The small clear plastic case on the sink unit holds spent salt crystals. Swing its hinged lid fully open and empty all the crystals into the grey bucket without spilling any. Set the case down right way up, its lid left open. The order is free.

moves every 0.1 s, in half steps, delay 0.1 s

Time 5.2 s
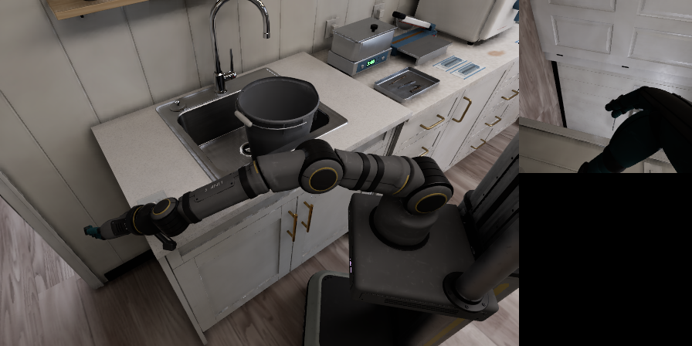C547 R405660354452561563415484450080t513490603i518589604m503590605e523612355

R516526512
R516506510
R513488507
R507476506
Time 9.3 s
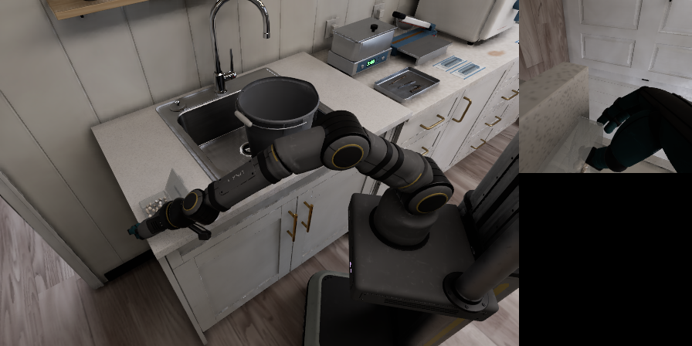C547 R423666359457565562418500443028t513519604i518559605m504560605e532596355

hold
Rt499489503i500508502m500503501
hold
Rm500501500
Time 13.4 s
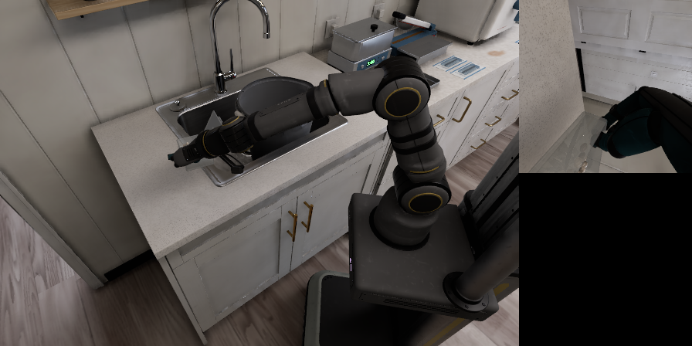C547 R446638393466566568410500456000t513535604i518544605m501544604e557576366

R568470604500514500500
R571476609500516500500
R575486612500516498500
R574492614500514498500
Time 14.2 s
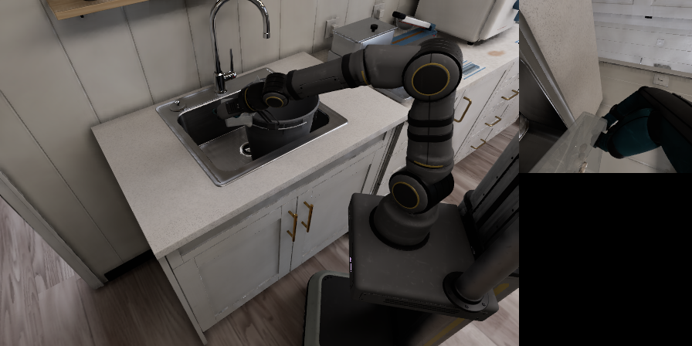C547 R472632430478566572404500471000t512535604i517544605m501544604e573572374

R578498616500516498500
R576498614500514498500
R568498604502514498500m503490494
R561498592502512500500
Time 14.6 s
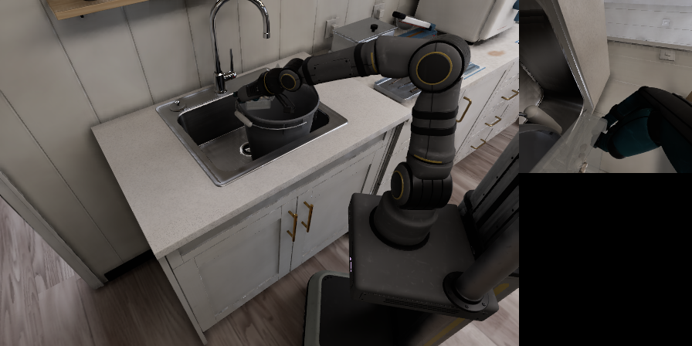C547 R486632451485566574402500480000t512535604i517544605m501544604e579573382

R547500572502510500500
R538498556500508500500
R523498532
Rm502491495
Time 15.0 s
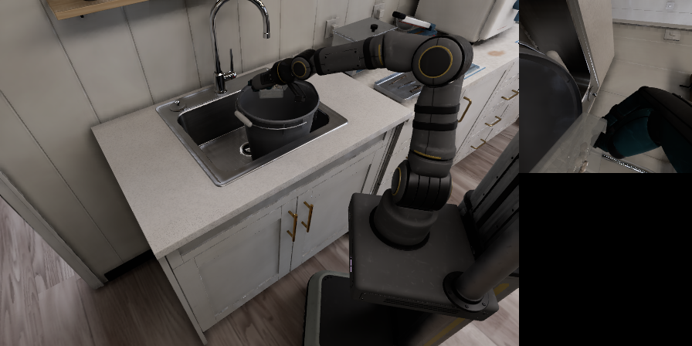C547 R495632465489566575401500486000t512535604i517544605m502544604e583575388

R502500502
hold
Rt502530482m499492496
hold
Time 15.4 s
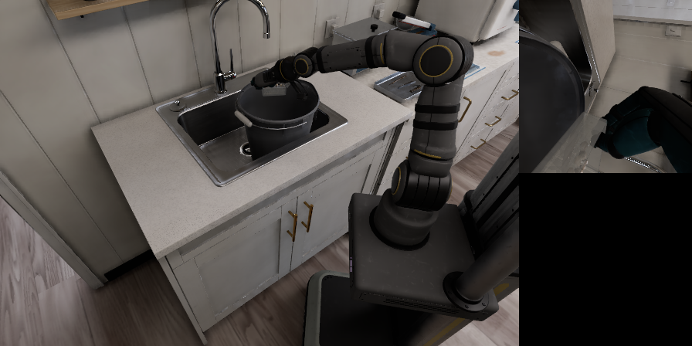C547 R497632467490566575401500487000t512535604i517544605m506544604e584575389

hold
R496500499
R497500497m501491495
hold
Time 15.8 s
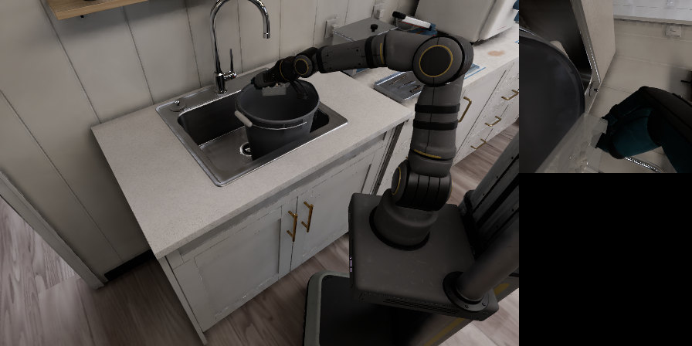C547 R497632467490566575401500487000t512535604i517544605m503544605e584575389

hold
hold
hold
hold
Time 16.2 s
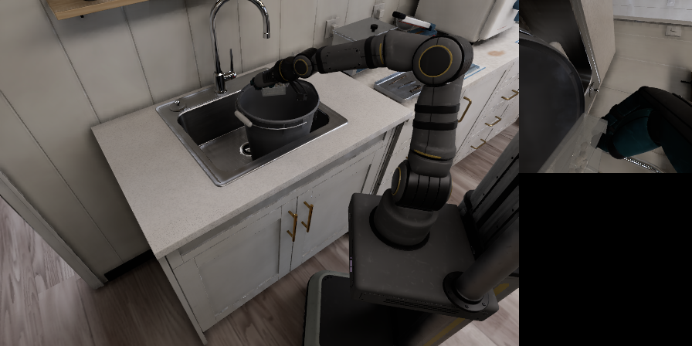C547 R496632466490566575401500487000t512535604i517544605m505544605e584575389

hold
R499492506493508511500
R498484510487516520500
R499478512481524529500
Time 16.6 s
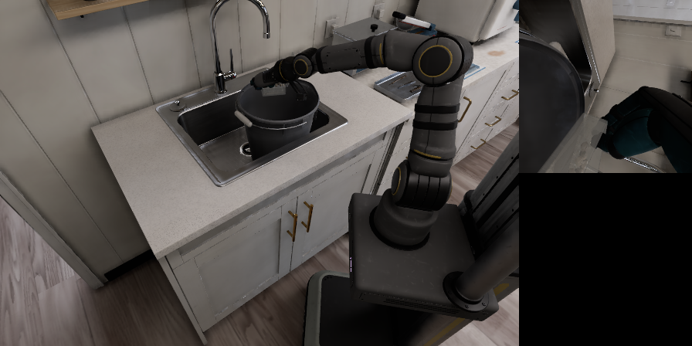C547 R496632466490566574401499488000t512535604i517544605m505544605e584575389

R499478512481526530500
R501478515479528530500
R501480515479526530500
R503480515478526532500
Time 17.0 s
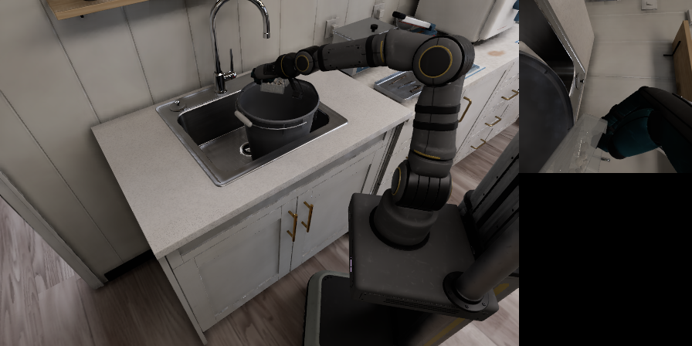C547 R496629468488573568402480504000t512535604i517544605m505544605e583575387

R503480515480524532500
R505482515480524532500
R507484516478524532500
R509486516478524532500t504531482
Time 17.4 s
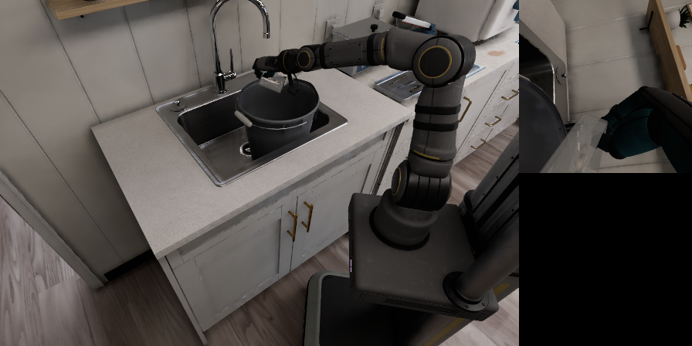C547 R497626471483578560410464522000t512535604i517544605m505544605e583575387

R511486517478524532500
R511488515478524532500
R511488515478522534500
R513490515478522534500
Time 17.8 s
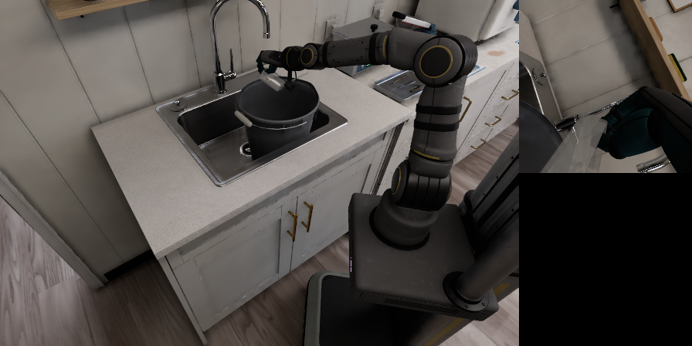C547 R498623473475582552423451541000t512535604i517543605m505544605e584574387

R513490515476520533500
R515492514476520533500
R515492514476520533500
R515494514476520533500
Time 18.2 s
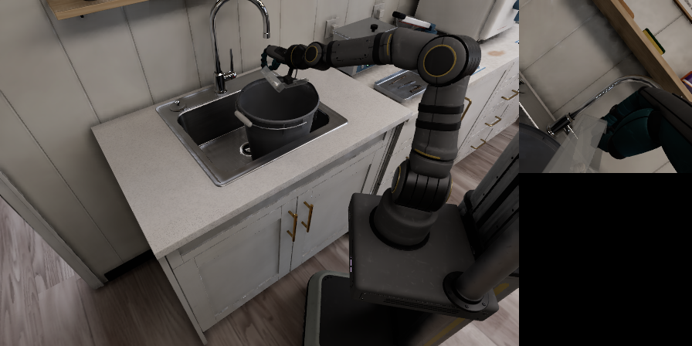C547 R500622476464583544440444557000t512535604i517543605m505544605e586575388

R515496514476520533500
R518498512476518533500
R518500512476518533500
R518500512476518533500
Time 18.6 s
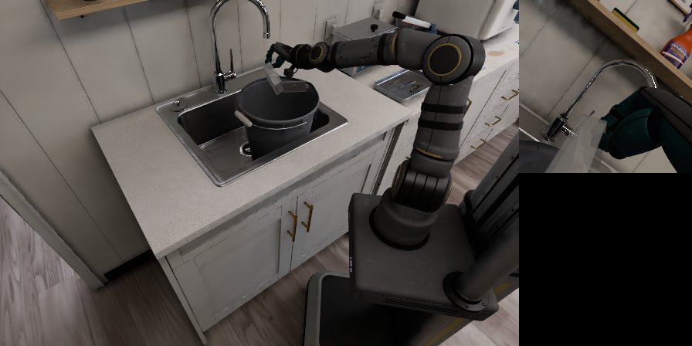C547 R503621478452580537460443572000t512535604i517543605m505545605e590576389

R518502512475518535500
R518504512475516535500
R518504510475516535500
R518506510475516535500t506530482i498478487
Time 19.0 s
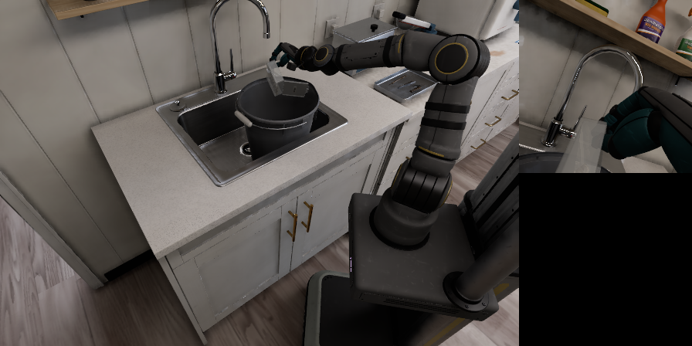C547 R506621480439573531480448583000t511535604i517543605m505545605e594578392

R517506508475516535500
R517510508474514535500
R517510508474514535500
R515512507475512535500
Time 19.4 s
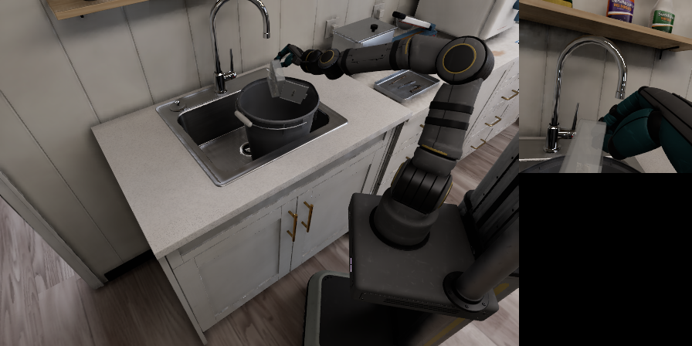C547 R509622481427563527499459591000t511535604i518542605m505546605e600581395

R515512507475514535500
R513514505475512537500t507531483i498479488m499488494
R513514505473512537500
R512516503473510537500
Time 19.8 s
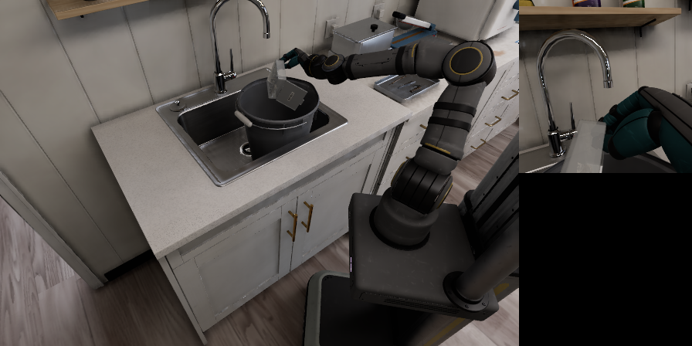C547 R511624482417550525514475596000t510534604i518542605m503546605e606586399

R512518503474510535500t508532482
R510518502474510535500
R510518502473510537500
R508518502473510537500
